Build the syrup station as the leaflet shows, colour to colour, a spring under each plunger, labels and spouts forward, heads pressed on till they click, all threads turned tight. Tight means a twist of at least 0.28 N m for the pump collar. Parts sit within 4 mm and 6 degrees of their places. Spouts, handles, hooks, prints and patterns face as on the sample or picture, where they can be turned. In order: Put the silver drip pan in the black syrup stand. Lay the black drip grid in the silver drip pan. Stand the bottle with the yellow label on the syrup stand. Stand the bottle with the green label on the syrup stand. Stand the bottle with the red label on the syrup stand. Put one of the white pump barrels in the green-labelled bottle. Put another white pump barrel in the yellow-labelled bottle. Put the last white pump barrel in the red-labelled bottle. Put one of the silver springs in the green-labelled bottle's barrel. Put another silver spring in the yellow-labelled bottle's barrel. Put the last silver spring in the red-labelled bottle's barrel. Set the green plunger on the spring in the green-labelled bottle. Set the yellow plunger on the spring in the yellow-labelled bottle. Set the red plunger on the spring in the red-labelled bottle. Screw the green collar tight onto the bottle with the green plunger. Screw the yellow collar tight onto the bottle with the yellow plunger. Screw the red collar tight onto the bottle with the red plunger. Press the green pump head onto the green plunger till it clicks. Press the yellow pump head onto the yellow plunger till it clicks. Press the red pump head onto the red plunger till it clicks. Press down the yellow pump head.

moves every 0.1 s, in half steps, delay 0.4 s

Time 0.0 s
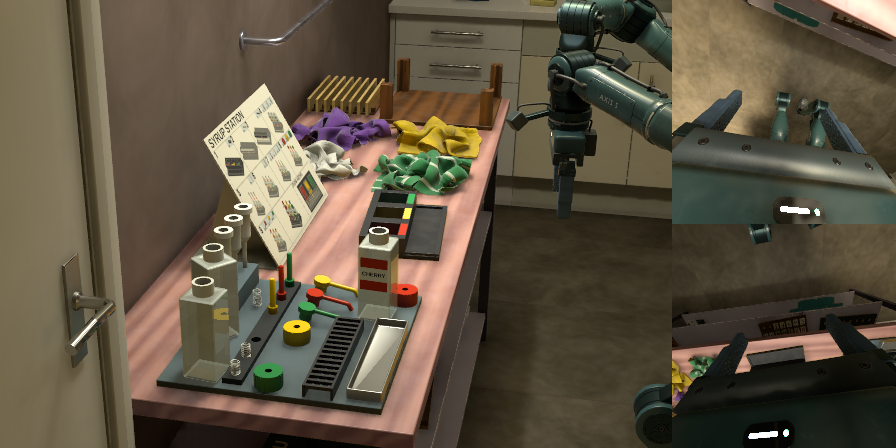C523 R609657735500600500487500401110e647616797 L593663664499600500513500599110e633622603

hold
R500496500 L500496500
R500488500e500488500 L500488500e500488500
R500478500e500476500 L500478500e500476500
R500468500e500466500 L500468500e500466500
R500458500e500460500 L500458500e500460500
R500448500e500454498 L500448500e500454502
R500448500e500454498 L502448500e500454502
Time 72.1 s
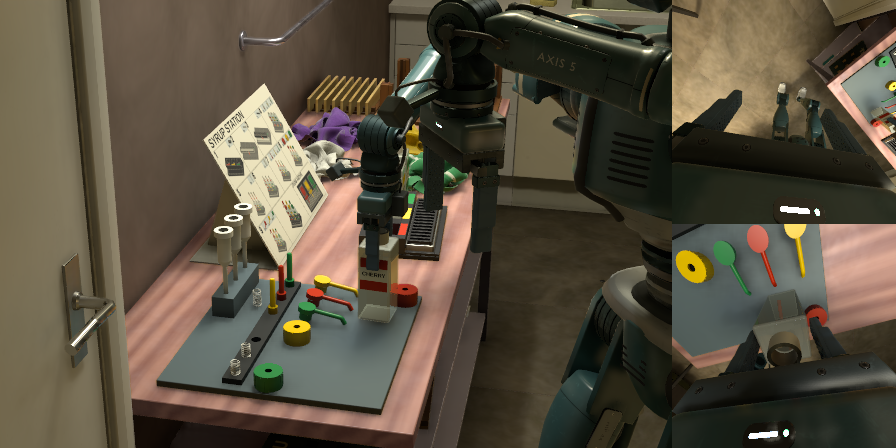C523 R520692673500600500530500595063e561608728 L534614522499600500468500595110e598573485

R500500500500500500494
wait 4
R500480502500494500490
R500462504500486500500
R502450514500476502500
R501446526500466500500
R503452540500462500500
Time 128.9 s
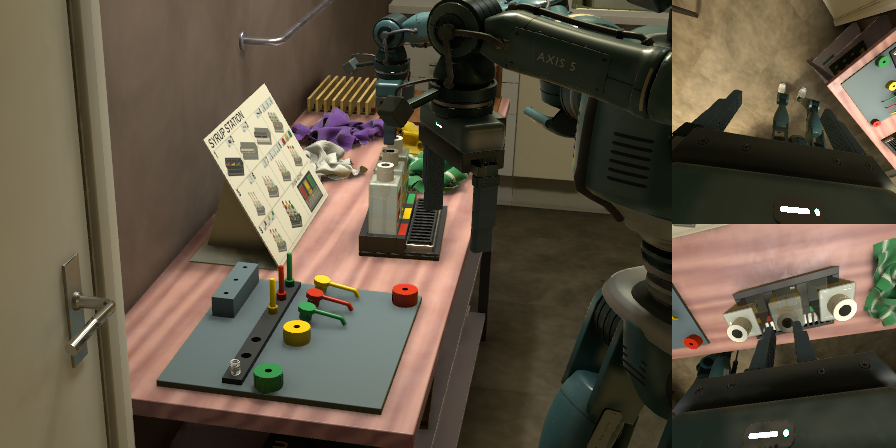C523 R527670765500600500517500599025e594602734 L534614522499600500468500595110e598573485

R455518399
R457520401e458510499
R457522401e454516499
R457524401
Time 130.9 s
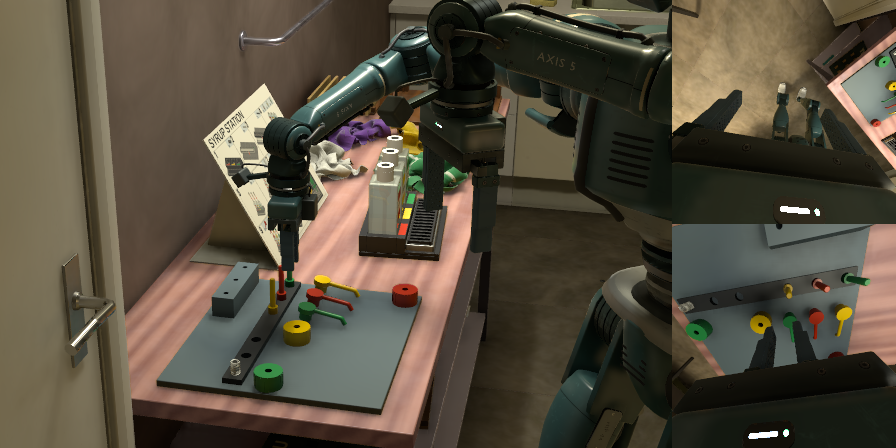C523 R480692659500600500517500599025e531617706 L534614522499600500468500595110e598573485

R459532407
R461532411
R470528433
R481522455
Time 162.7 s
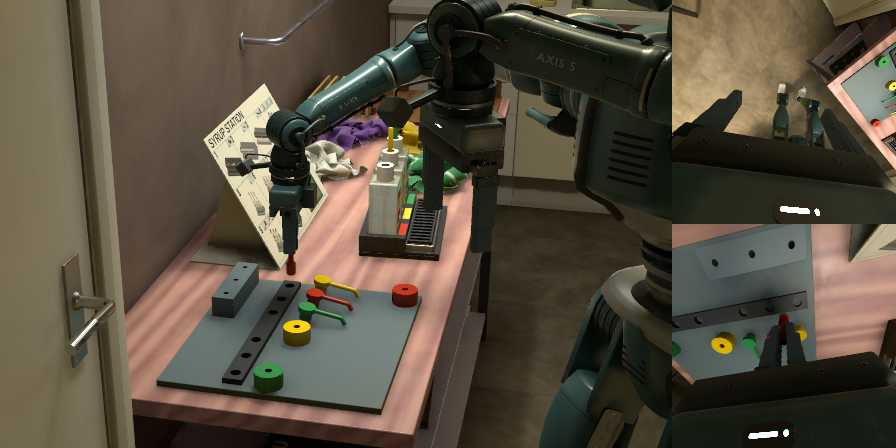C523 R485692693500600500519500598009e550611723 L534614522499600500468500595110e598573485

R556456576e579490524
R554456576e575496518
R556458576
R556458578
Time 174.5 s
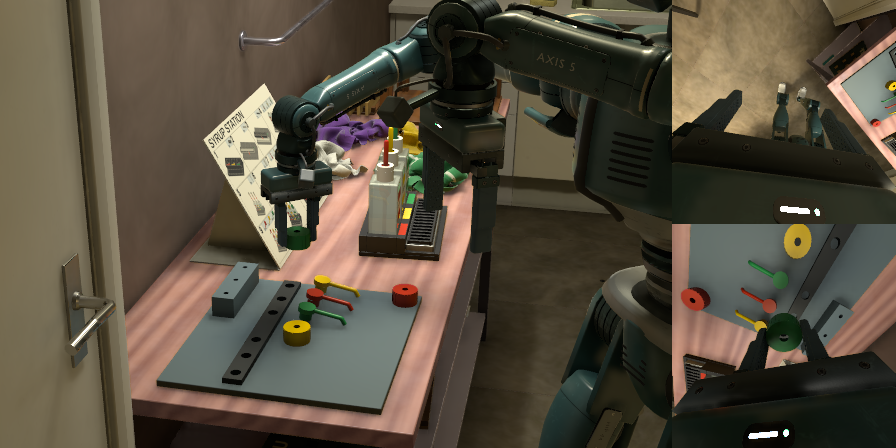C523 R487683683499600500410499457043e548610722 L534614522499600500468500595110e598573485

R529464595
R531464597500502498500
R533464597500502498500e554496518
R535464597500504500500e552498514
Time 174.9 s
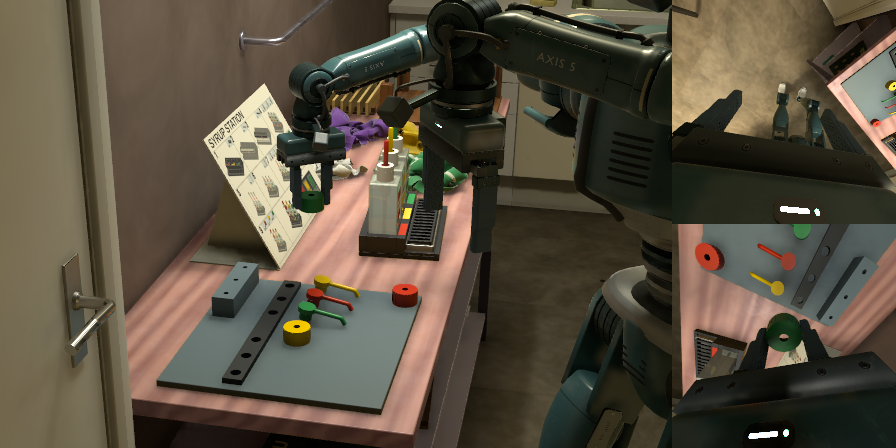C523 R493676704499600500409499459043e562607729 L534614522499600500468500595110e598573485

R535468595e548498509
R537468593502502500500e540498507
R539470593502502500500e536500505
R541470595500504500500e532502505
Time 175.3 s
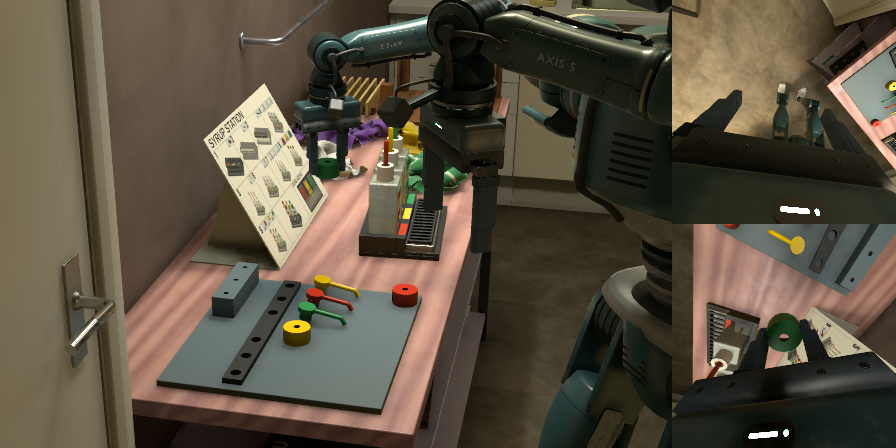C523 R500668725500600499408499461043e574606732 L534614522499600500468500595110e598573485

R543472595
R543474593502502498500
R543476591502502498500
R547478593502504500500
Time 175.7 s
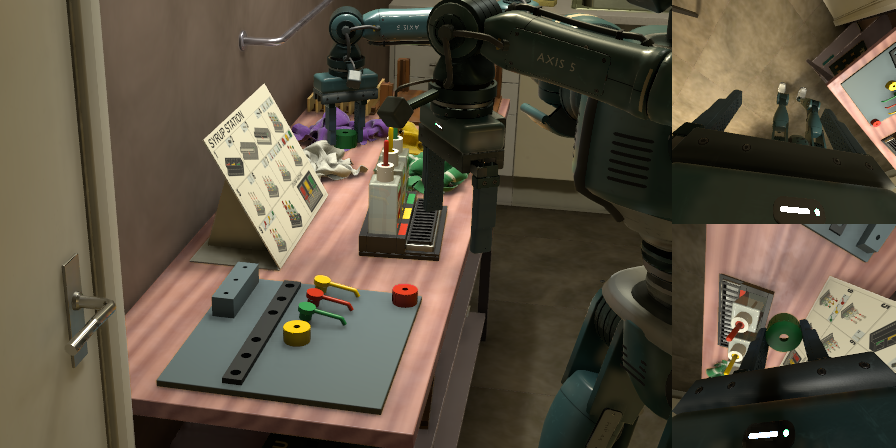C523 R509661745499600499407499463043e583606734 L534614522499600500468500595110e598573485

R549482594
R549490592500502500500
R549498590500504498500
R544512577
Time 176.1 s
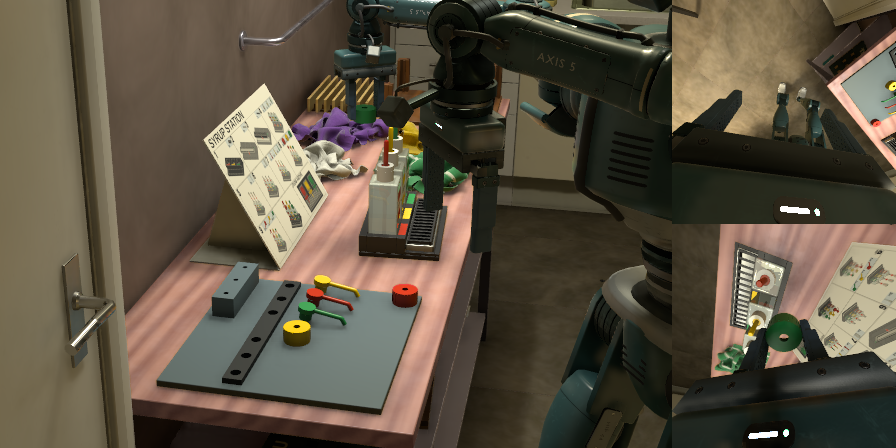C523 R519656766500600499407500464043e586605734 L534614522499600500468500595110e598573485

R534526561
R523532539e486512500
R509532518502502500500e494512500
R504520508e500508500
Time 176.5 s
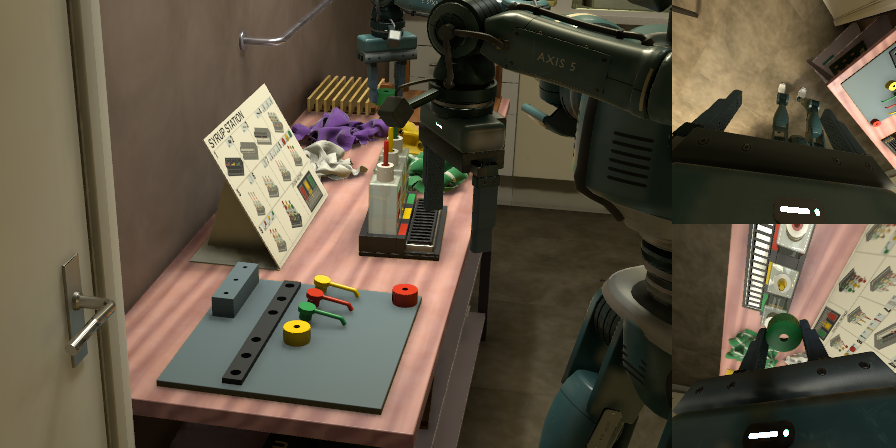C523 R529655785500600499406500466043e583604734 L534614522499600500468500595110e598573485

hold
hold
hold
hold
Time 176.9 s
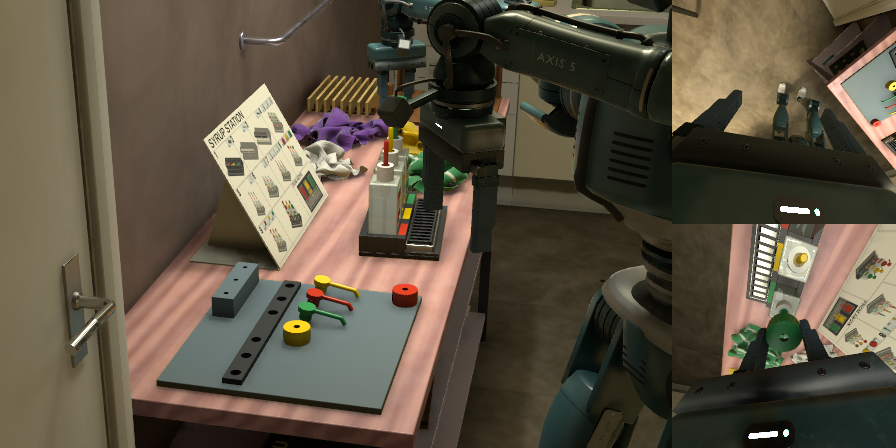C523 R533662790500600500406500467043e581606733 L534614522499600500468500595110e598573485

R500508498
R500518498
R500522500
R498522500
R500518500
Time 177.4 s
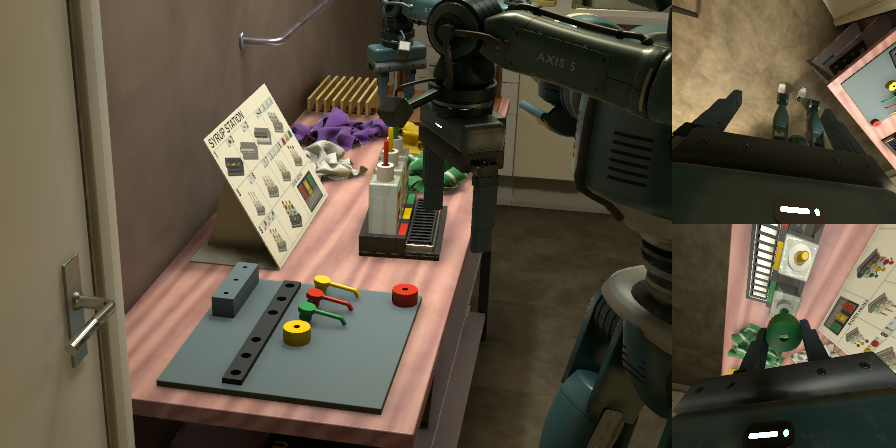C523 R533662790500600500406500467043e581606733 L534614522499600500468500595110e598573485

R500516500
R500512500
R498510500
R500508500
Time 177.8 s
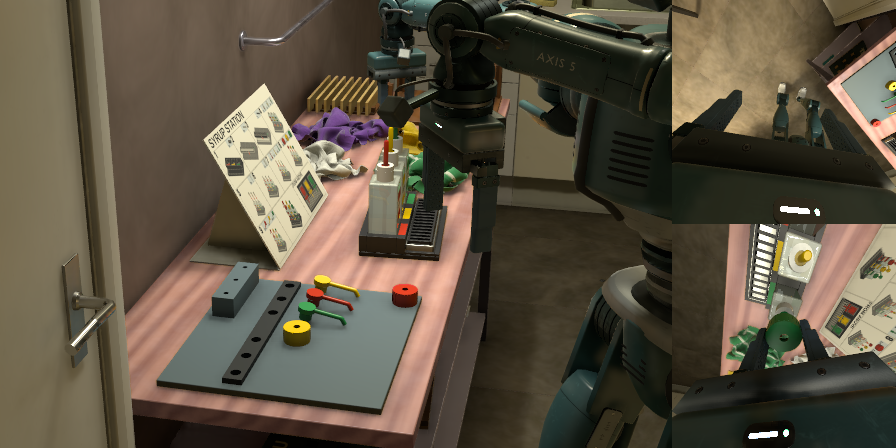C523 R533666790500600500406500467043e581607733 L534614522499600500468500595110e598573485

R500508500
hold
hold
hold
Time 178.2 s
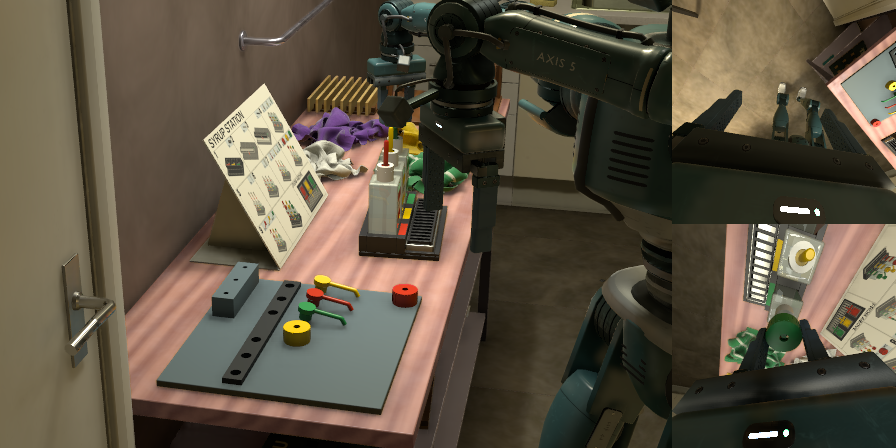C523 R533669790500600500405500467043e581608733 L534614522499600500468500595110e598573485

R500504500
R498508500
R498516500
R500522500
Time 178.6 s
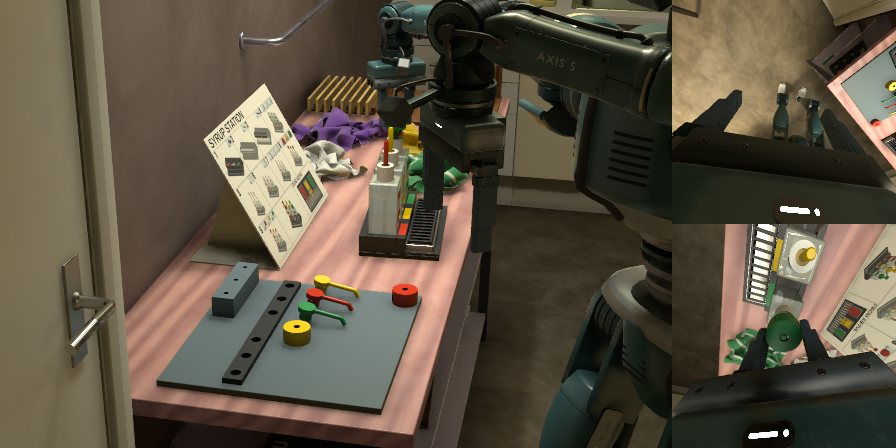C523 R533670790500600500405500467043e581608733 L534614522499600500468500595110e598573485

R500522502
R500518502
R500516500
R500514498
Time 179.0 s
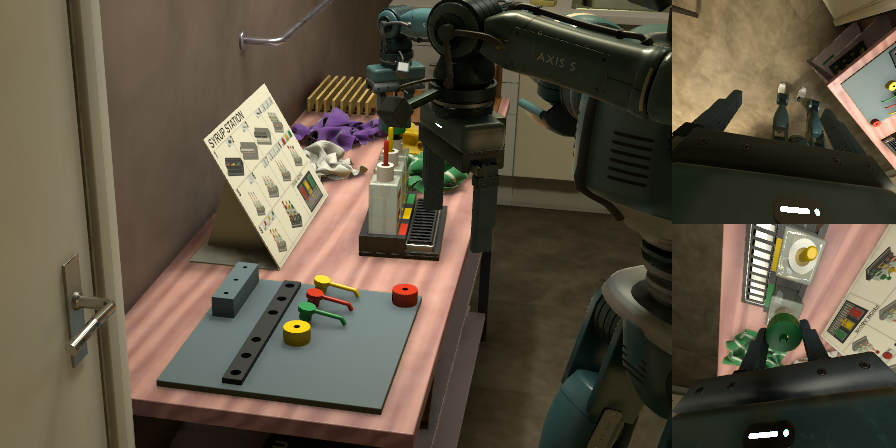C523 R532673790500600500406500467043e580608733 L534614522499600500468500595110e598573485

R500512500
R500510500
R500510500
R500510500
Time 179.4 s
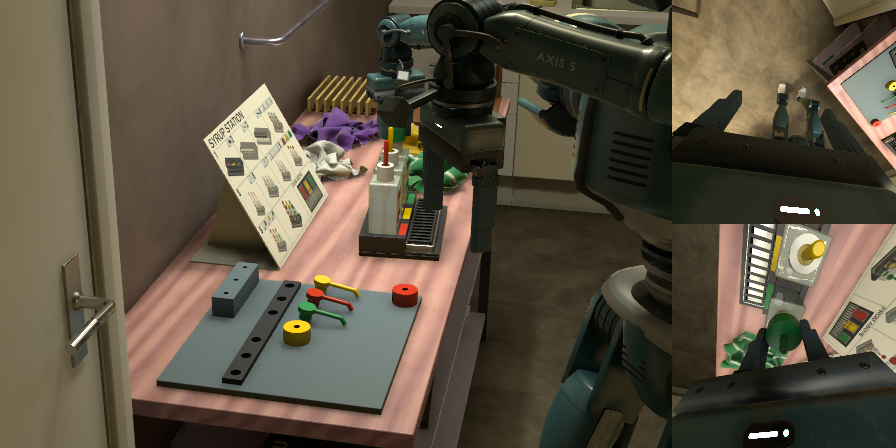C523 R532677790500600500405500467043e579609733 L534614522499600500468500595110e598573485

hold
hold
hold
R500502500500542500500
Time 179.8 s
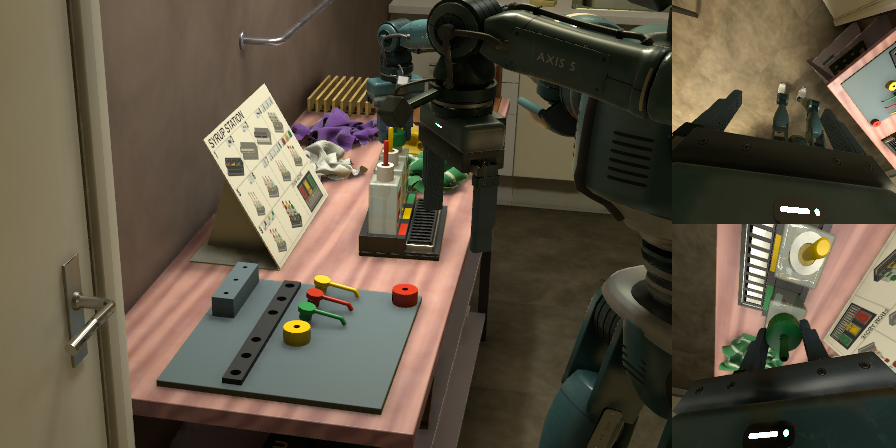C523 R532679790500600499405500467043e578609733 L534614522499600500468500595110e598573485

R500504500500586500500e500504500
R500504500500604500500
R500504500500606500500
R500504500500606500500
R500504500500606500500
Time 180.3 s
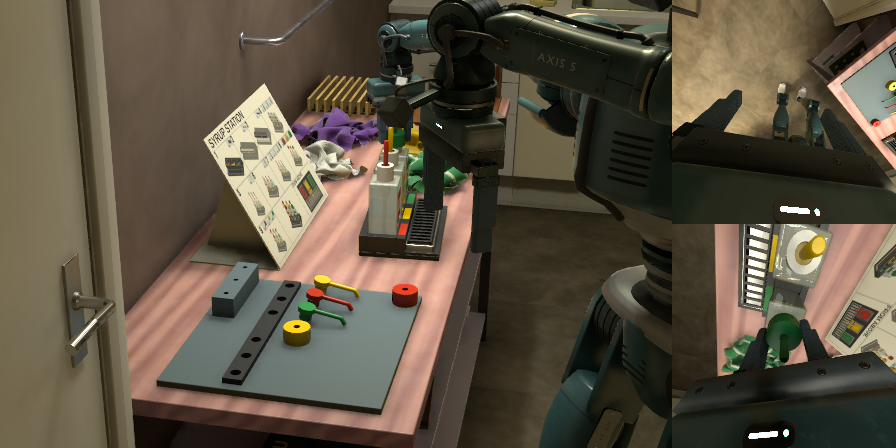C523 R532679790500600499401500488043e578610733 L534614522499600500468500595110e598573485

R500502500500604500500e504504498
R500502500500606500500
R500504502500606500500
R500504500502604500500
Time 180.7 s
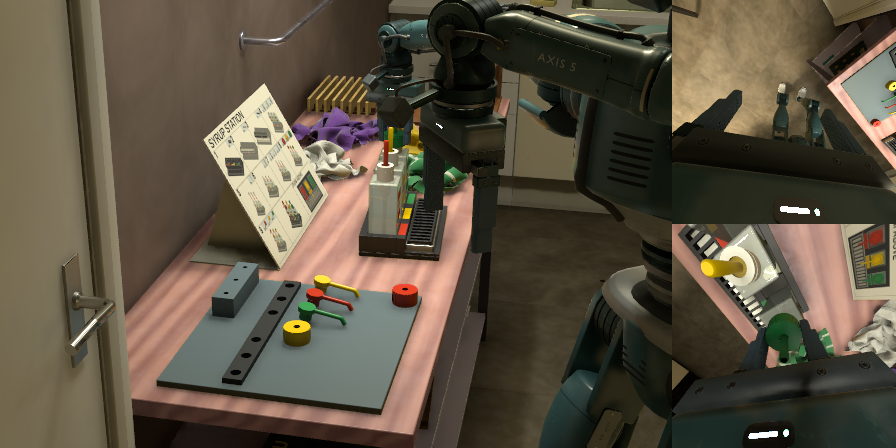C523 R532679790500600499421500561043e578609733 L534614522499600500468500595110e598573485

R500502500502604500500
R500502502500604500500
R500504502500604500500e498504498
R500502502502604500500
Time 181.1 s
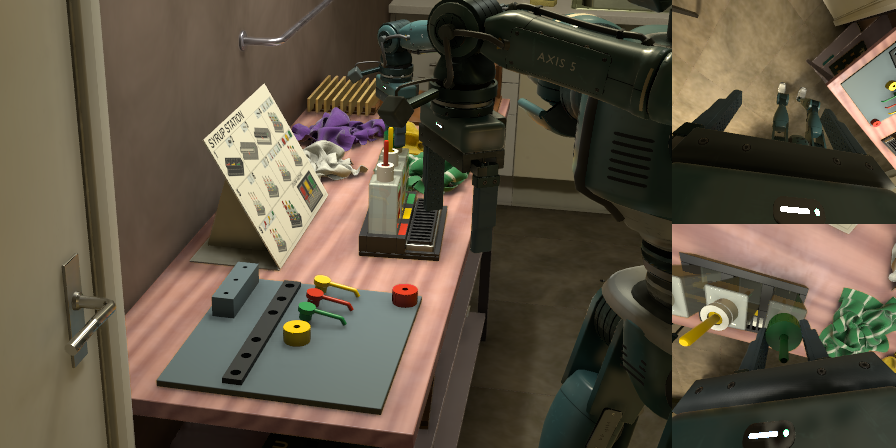C523 R532679790500600499488501599043e578609733 L534614522499600500468500595110e598573485

R500502502502606500500
R500502502500604500500
R500502502502606500500
R500502502502606500500
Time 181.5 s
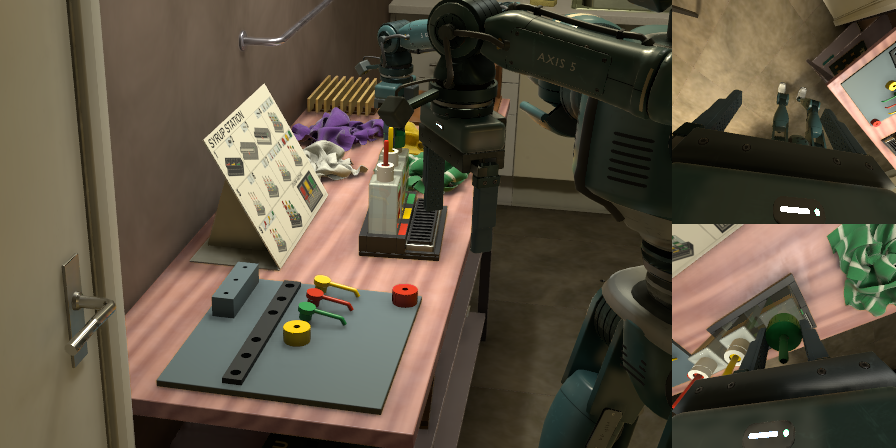C523 R532679790500600499561501579043e578609733 L534614522499600500468500595110e598573485

R500502502500604500500e498500500
R500502502500604500500
R500502500502604498500
R500502500502604498500
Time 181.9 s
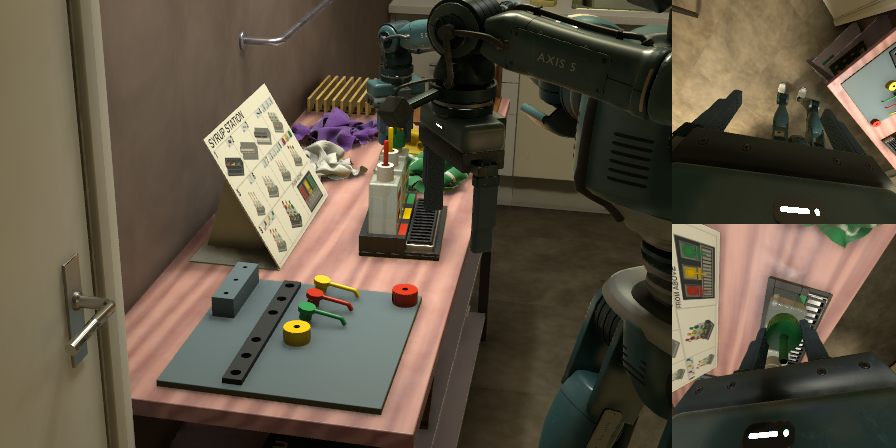C523 R532680790500600499599500513043e577607733 L534614522499600500468500595110e598573485

R500502502500604500500e500502500 Le500500498
R500502502500606500500
R500502500500606498500
R500502500502604498500
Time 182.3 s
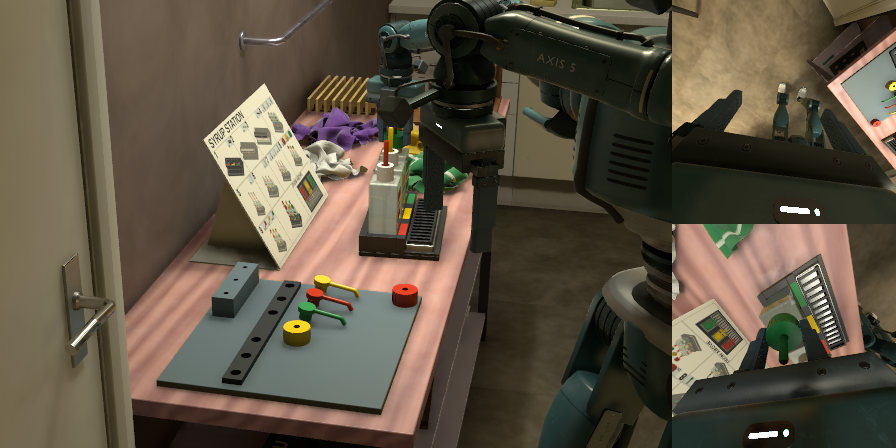C523 R532680790500600499580500439043e577607733 L534614522499600500468500595110e598573485

R500502500502604500500
R502502500500598500500e502502502
R500502502500562500500
hold
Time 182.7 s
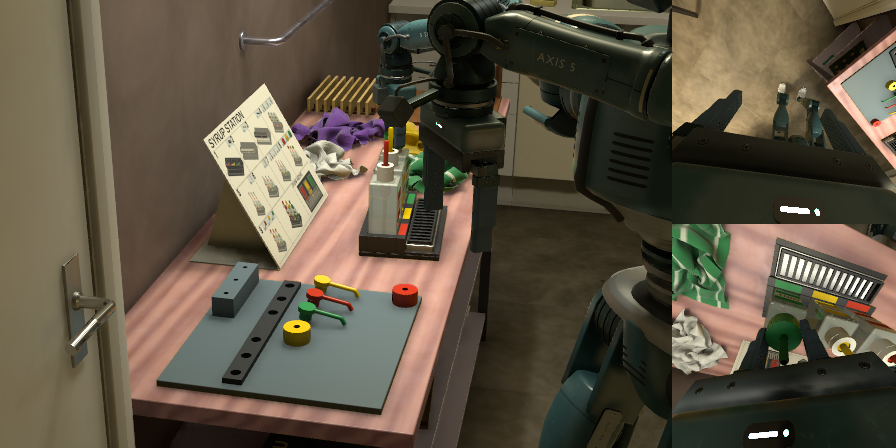C523 R532680790500600499513499401043e576606733 L534614522499600500468500595110e597573485

R500502500
hold
hold
R500502500500500500510
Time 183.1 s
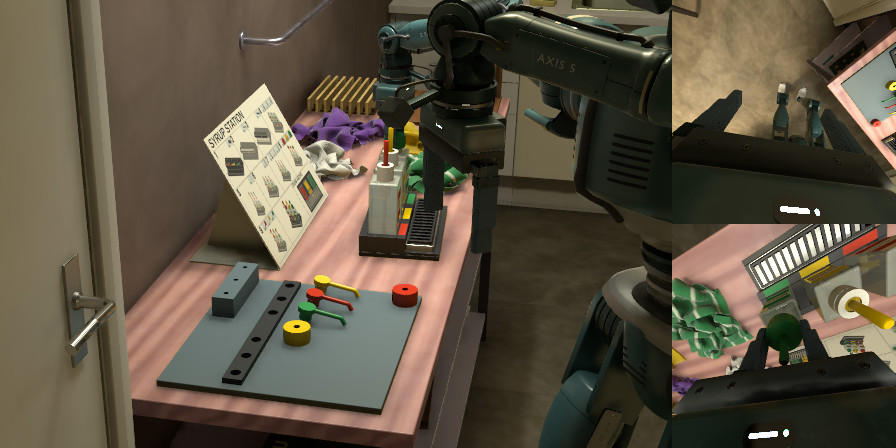C523 R532680790500600499458499409043e576606733 L534614522499600500468500595110e597573485

hold
hold
hold
hold
R500500500
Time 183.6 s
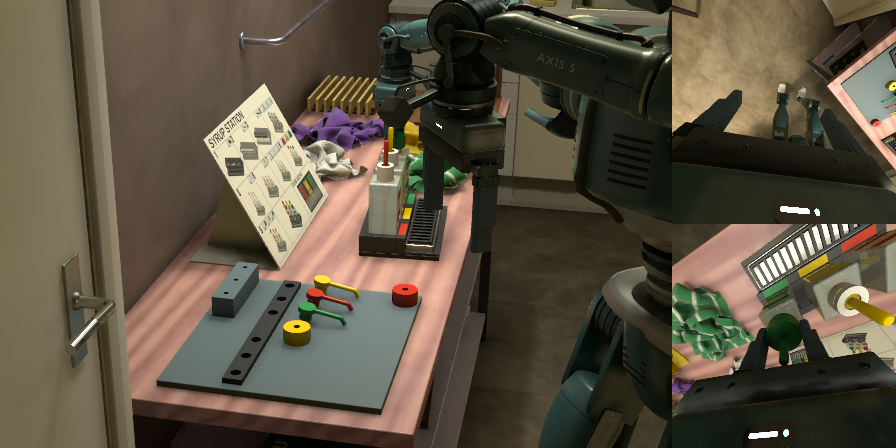C523 R532680790500600500458499409043e577606733 L534614522499600500468500595110e597573485

R500500500500494500500
R500500500500456500500
R500500500500414500500
R500500500500394498500
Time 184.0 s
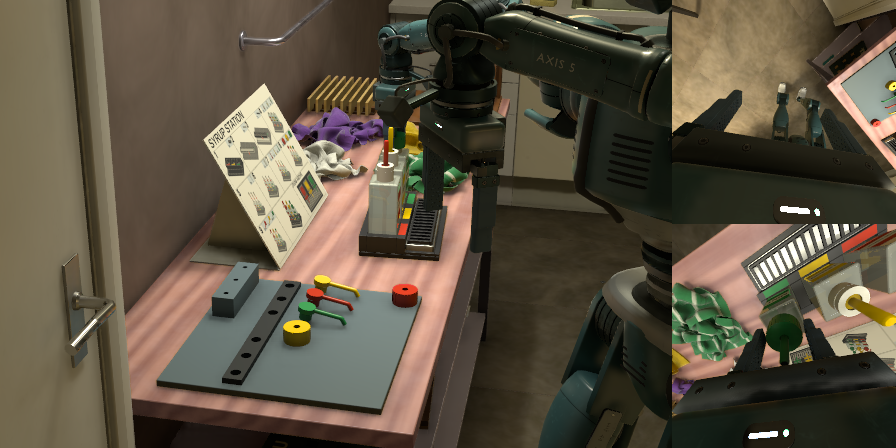C523 R532680790500600500458499409053e577606733 L534614522499600500468500595110e597573485

R500500500500392498500
R500500500500392500500e502508500 Le500500498
R500500500500394500500
R500500500500392500500
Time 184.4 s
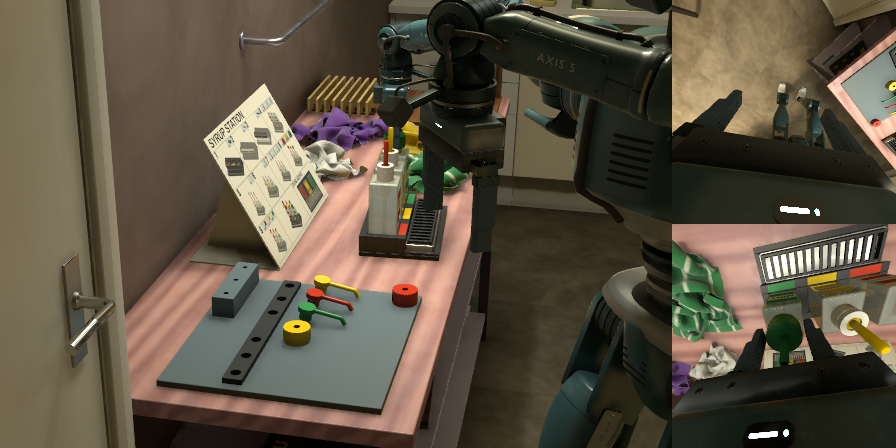C523 R532680790500600500510500400053e577606733 L534614522499600500468500595110e597573485

R500500502500392500500
R500498502498392500500
R500500500500392500500e502506498
R500500500500392500500
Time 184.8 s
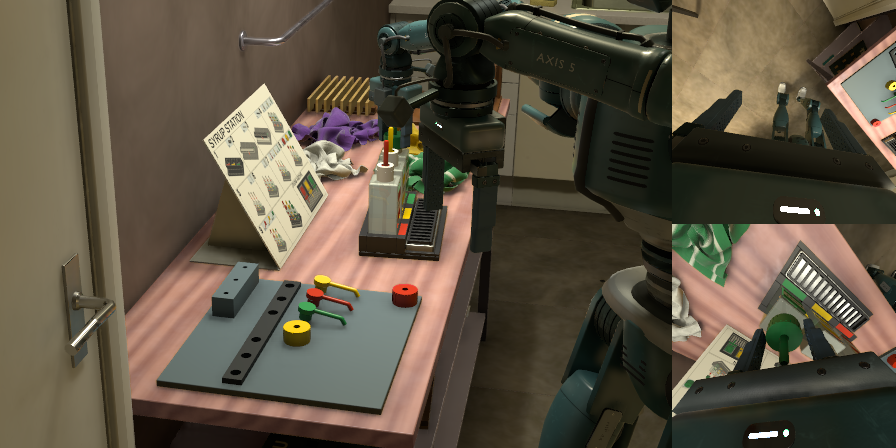C523 R532680790500600500579500438053e577607733 L534614522499600500468500595110e597573485

R500500500500394500500
R500500500500392500500
R500500500500392500500e502508500
R500498500500390500500
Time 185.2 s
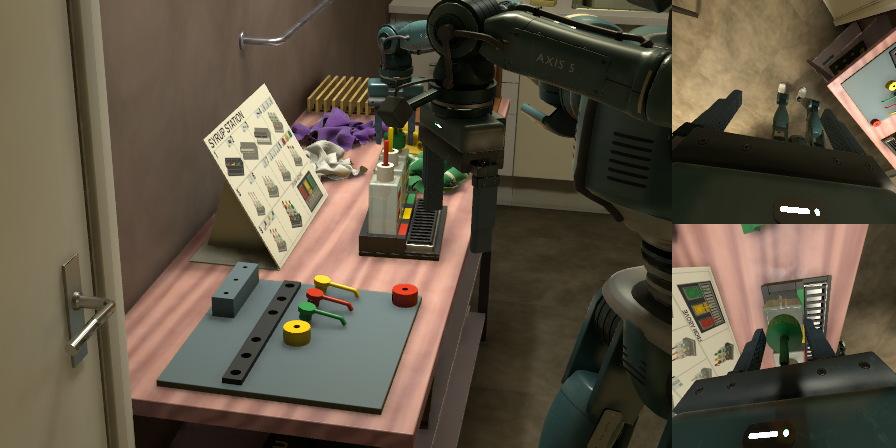C523 R532680790500600500599500515053e577608733 L534614522499600500468500595110e597573485

R500500500500392500500
R500500500500392500500
R500500500500392500500
R500500500500392500500
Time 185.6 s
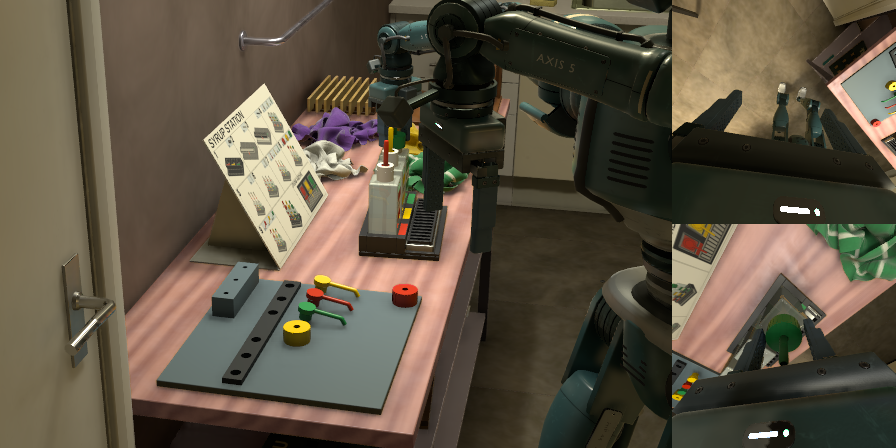C523 R532680790500600500557501582053e578609733 L534614522499600500468500595110e597573485

R500500500500398500500e500508500
R500500500500436500500
R500500500
R500500500500498498500
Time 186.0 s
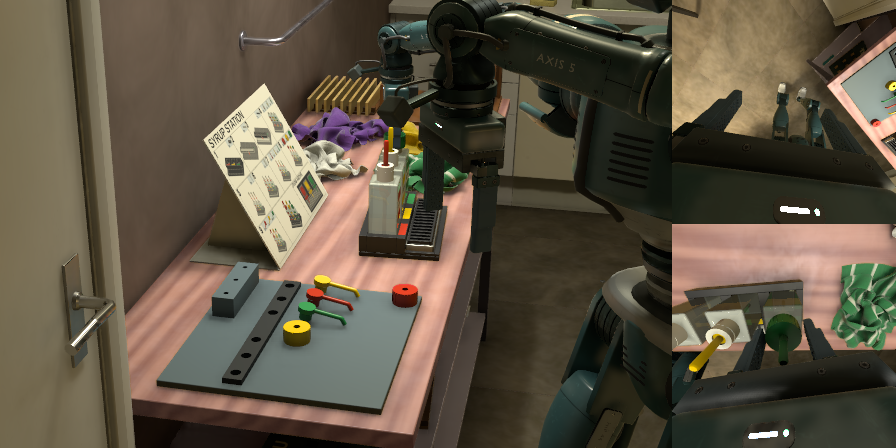C523 R532680790500600500481500598053e578608733 L534614522499600500468500595110e597573485

R498500500500500498489
R500500500
hold
hold
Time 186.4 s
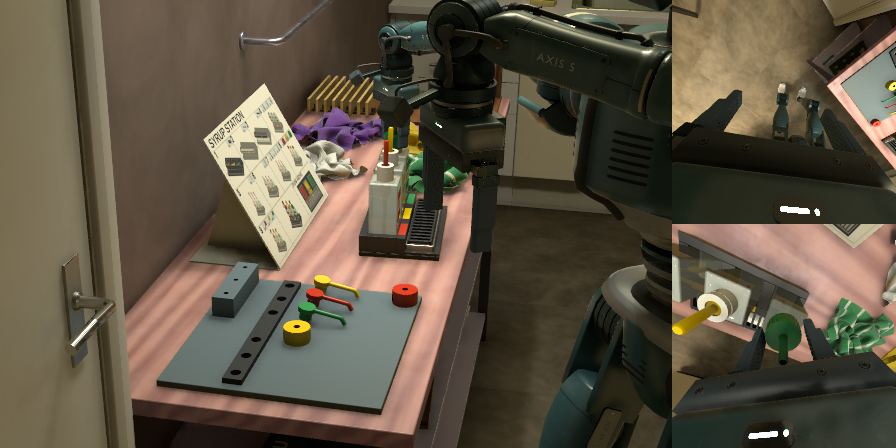C523 R532680790500600500454500589053e578609733 L534614522499600500468500595110e597573485

R500500500500500500497
hold
R500500500500508500493
R500500500500544500500
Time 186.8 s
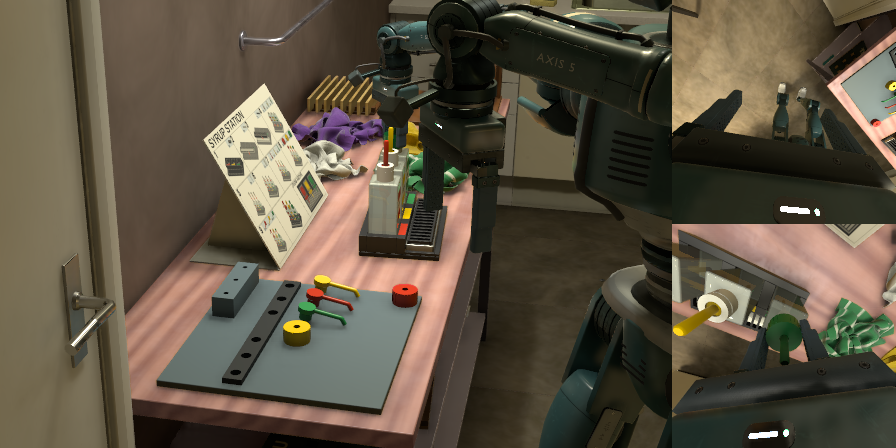C523 R532680790500600500454500589043e578609733 L534614522499600500468500595110e597573485

R500500500500582500500
R500500500500602500500
R500500500500604500500e502504498
R500500500500604500500
R500500500500604500500
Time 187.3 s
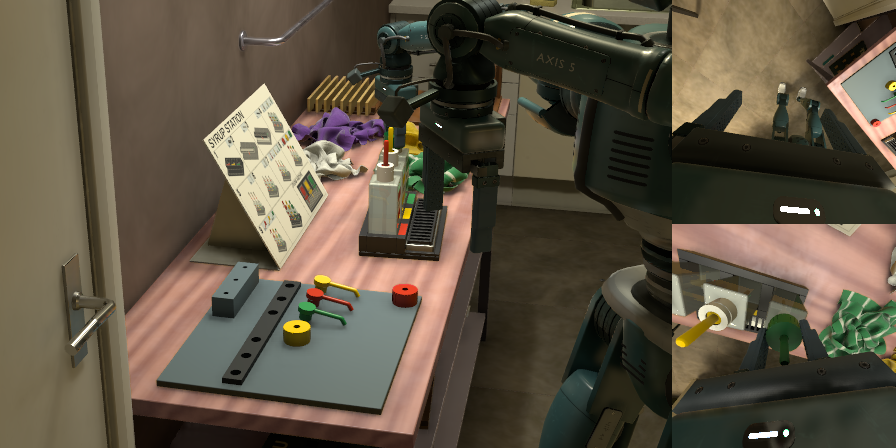C523 R532680790500600499484501599043e577609733 L534614522499600500468500595110e597573485

R500500500502604500500
R500500500502606500500
R500500500502606500500
R500500502502606500500
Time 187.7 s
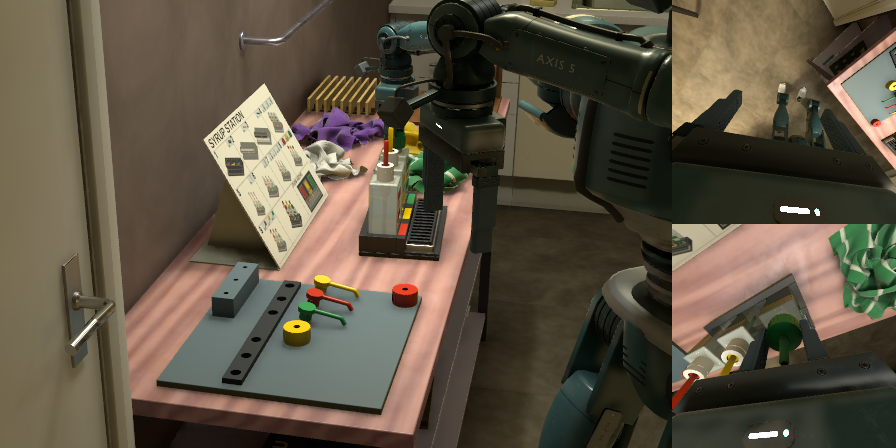C523 R532680790500600499558501582043e577609733 L534614522499600500468500595110e597573485

R498500502502604500500e500502498
R500500502502604500500 Le502494502
R500502502502604500500
R500502502502604500500
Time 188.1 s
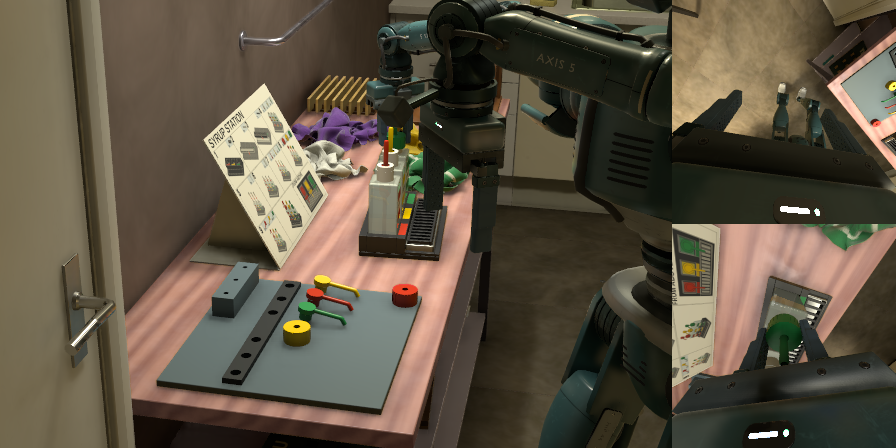C523 R532680790500600499599500516043e577607733 L534614522499600500468500595110e597573485

R500500500502606500500e504500502
R500502500502604500500
R500502502502604500500
R500502502502600500500
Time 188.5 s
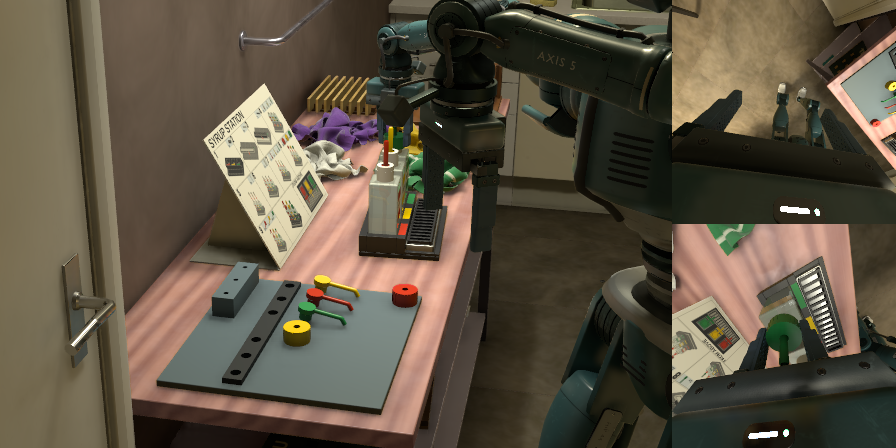C523 R532680790500600499582499442043e576607733 L534614522499600500468500595110e598572485

R500502502502562500500
R500500502502522500500
hold
hold
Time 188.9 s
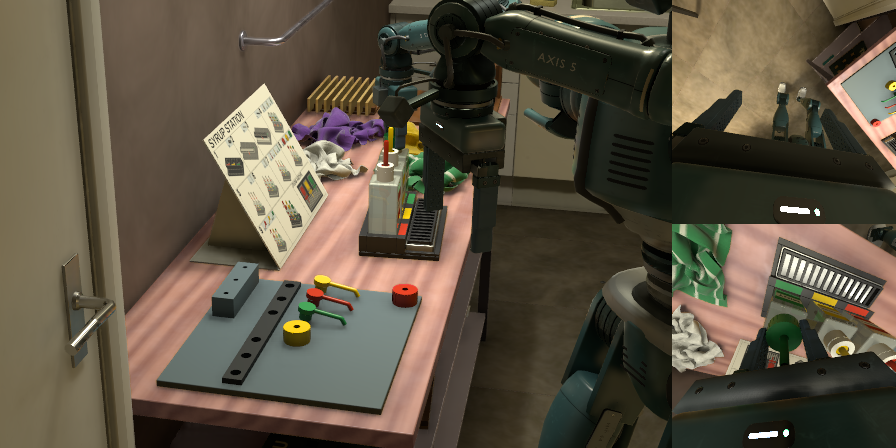C523 R532680790500600499519499402043e576607733 L534614522499600500468500595110e598573485

R500500502502500500510
hold
hold
hold
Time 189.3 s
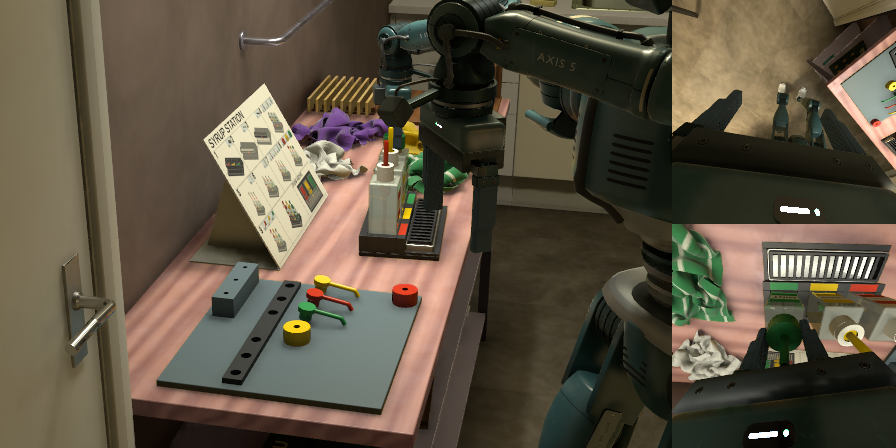C523 R532680790500600499509499400043e576606733 L534614522499600500468500595110e598573485

R500502500500492500500
R500502500500454498500
R500500500500414498500e500508500 Le500500498
R500498500498394500500
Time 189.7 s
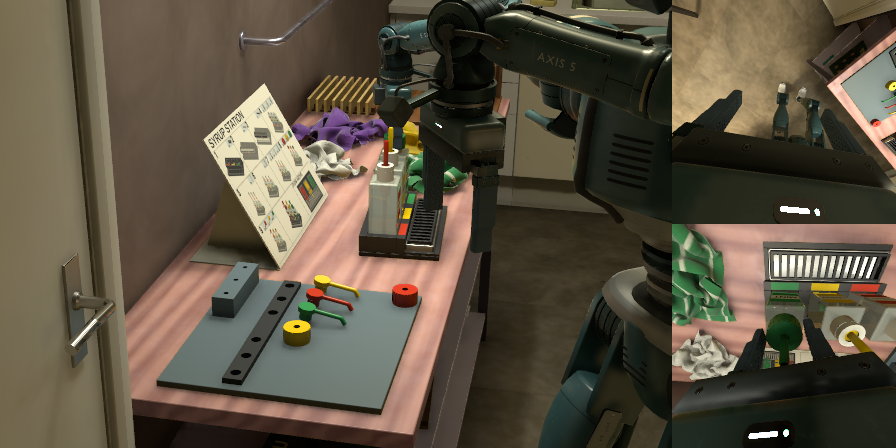C523 R532680790500600500509500400053e577606733 L534614522499600500468500595110e598573485

R500500500498392500500
R498500500500390500500
R498500500500388500500
R500500500500390500500e506508500 Le498500500
